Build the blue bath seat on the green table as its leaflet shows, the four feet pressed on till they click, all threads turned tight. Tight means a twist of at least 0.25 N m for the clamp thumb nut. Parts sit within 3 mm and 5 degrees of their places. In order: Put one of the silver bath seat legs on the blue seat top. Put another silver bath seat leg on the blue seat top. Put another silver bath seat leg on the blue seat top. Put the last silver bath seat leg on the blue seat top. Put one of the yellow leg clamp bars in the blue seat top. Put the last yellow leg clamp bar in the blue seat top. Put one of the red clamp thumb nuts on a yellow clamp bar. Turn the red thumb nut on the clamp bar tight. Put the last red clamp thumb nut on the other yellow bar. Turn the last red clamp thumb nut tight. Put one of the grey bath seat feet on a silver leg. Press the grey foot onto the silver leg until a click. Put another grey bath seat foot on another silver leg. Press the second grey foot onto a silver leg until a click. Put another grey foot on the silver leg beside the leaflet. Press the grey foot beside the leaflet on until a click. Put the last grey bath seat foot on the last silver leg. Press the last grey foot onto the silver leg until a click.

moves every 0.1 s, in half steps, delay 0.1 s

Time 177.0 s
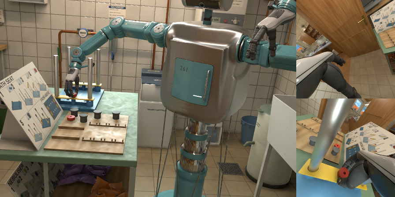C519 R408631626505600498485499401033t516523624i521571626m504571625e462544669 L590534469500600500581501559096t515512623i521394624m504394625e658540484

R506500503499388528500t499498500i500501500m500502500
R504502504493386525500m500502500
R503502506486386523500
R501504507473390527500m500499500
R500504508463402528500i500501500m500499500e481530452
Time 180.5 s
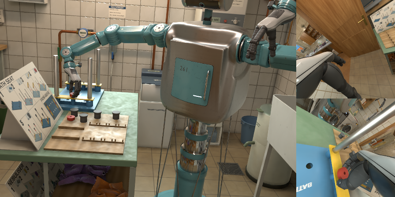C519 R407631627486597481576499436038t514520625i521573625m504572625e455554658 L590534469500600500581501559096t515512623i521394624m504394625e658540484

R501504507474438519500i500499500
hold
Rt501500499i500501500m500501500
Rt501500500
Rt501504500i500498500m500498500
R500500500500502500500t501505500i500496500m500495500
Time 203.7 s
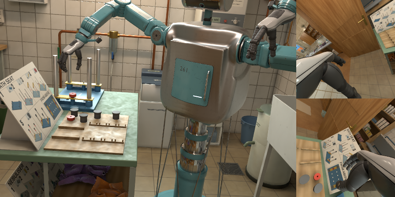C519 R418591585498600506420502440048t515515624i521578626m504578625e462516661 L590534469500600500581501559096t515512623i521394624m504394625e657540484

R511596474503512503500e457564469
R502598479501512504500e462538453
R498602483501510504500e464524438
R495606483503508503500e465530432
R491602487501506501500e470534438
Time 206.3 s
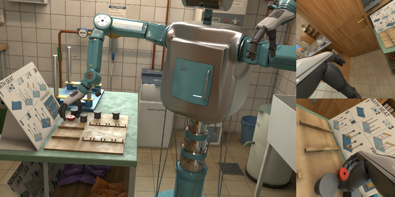C519 R417645578494599509413499450048t515515624i521578626m504578626e446536625 L590534469500600500581501559096t515512623i521394624m504394625e658540484

Rt500503500i500497500m500497500
Rt500505500i500495500m500495500
Ri500495500m500495500
Rt500504500i500495500m500495500
Rt500504500i500495500m500495500
Ri500494500m500495500
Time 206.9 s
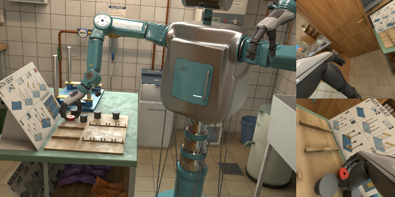C519 R417645578494599509413499450034t515521624i521570626m504570626e446536625 L590534469500600500581501559096t515512623i521394624m504394625e658540484

Rt500503500i500494500m500494500
Rt500501500i500499500m500499500
Rt501506499i500498499m500499499
Rt501508499i500497499
R500498500t501508499i500495499m500497499
R500480500
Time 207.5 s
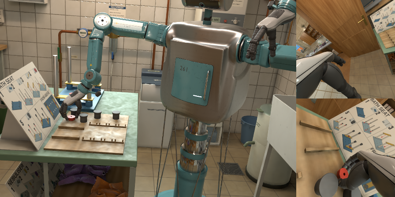C519 R417645578494599509413500450032t515522624i521569626m504569625e446536625 L590534469500600500581501559096t515512623i521394624m504394625e658540484

R500460500500502500500
R499436501500506500500
R498422507501514499500
R495422513501524499500e517434509
R494428520500534500500e518438505
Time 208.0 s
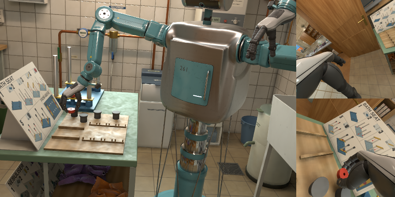C519 R416629579496599509409500459031t515522624i521568626m504568625e449523629 L590534469500600500581501559096t515512623i521394624m504394625e658540484

R493434528500538500500
R491438535500538500500
R492440548501540499500
R492440559501540499500
R490442575503540500500e529456541
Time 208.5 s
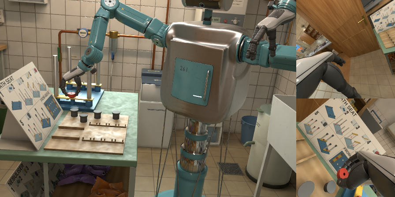C519 R414612590499600510400500493031t515522624i521568626m504568625e454511636 L590534469499600500581501559096t515512623i521394624m504394625e657540484

R489444589503538500500e535456547
R489448597500536500500e540458553
R490452602500532500500e543460553
R491456606503530500500e545462546
R490460607503528500500e545462537
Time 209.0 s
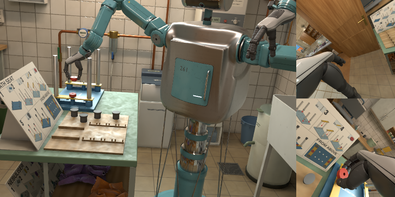C519 R413600612502600509402500521031t515522624i521568626m504568625e465500649 L590534469499600500581501559096t515512623i521394624m504394625e658540484

R490464610503526500500e545466532
R490468610503524500500e544470527
R490474610500524500500e541486538
R490478610500524500500e536498545
R491488611501522499500e527502538
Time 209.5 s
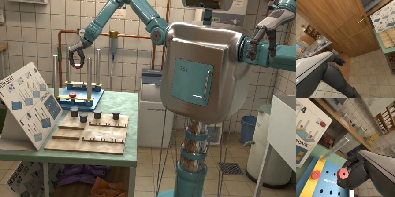C519 R410591641504600508410500543031t515522624i521568626m504568625e477495659 L590534469499600500581501559096t515512623i521394624m504394625e657540484

R492500613503522500500e517502525
R493514610503522500500
R491528606501522501500
R492546600500520500500
R493560593500518500500
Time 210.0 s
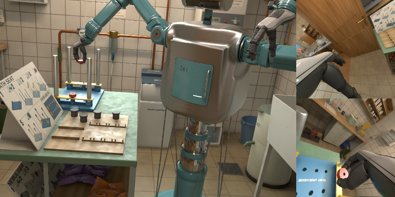C519 R409595670506600508420500560031t515522624i521568626m504568625e478499666 L590534469499600500581501559096t515512623i521394624m504394625e658540484

R494574582503516500500
R496582569503514500500
R498588557501510501500
R498584545501508501500
R497572532500506500500
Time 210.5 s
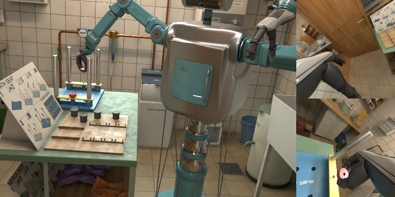C519 R408615689508599507428500570031t515522624i521568626m504568625e470515670 L590534469499600500581501559096t515512623i521394624m504394625e658540484

R499556523500504500500
R500532511501502501500
R500512506
hold
R500500500
